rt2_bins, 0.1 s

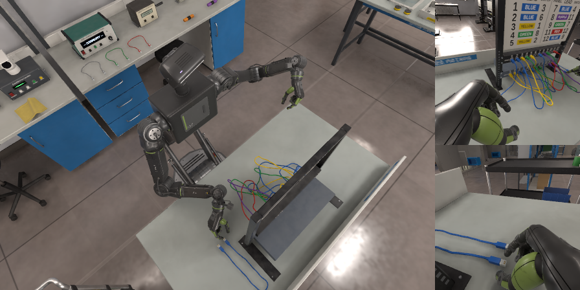R 549 -246 43, 63 2 -78, 4 -100 1, 15, tips 15 26 124, 15 67 125, 7 44 74, -10 40 66, -21 39 60. L 331 420 285, -11 -63 -77, -99 17 0, 15, tips 15 -26 124, 15 -67 125, 6 -44 74, -10 -40 66, -21 -39 59. Base. Camera 736 -361 1322, -40 30 -87, 67 74 -6

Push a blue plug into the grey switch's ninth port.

0 134 125 125 127 127 127 216 128 128 128 128 128 128 128 128 128 128 128 128 128 128 128 128 128 128 128 128 128 217 128 128 128 128 128 128 128 128 128 128 128 128 128 128 128 128 128 128
